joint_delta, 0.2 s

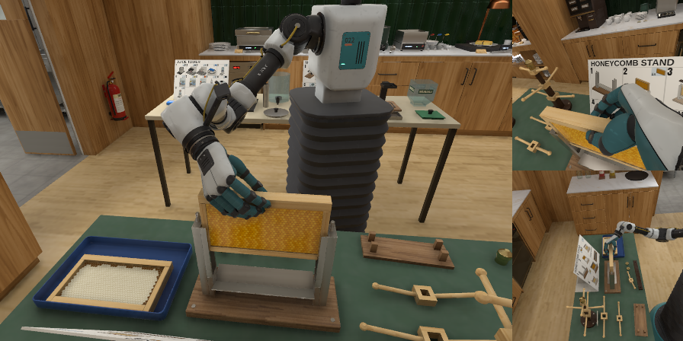R joints 30 43 88 77 -69 27, 580 -350 286, 12 76 -64, 99 -15 1, 19, tips 15 29 124, 21 63 125, 4 63 126, -12 60 122, -27 59 109. Torso joints 414. Base. Camera 1013 -395 599, -86 7 -50, 9 100 -2

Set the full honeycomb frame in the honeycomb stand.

R475480469499529452485t501533486i499481493m501490496r501495499l500499500 B500500500
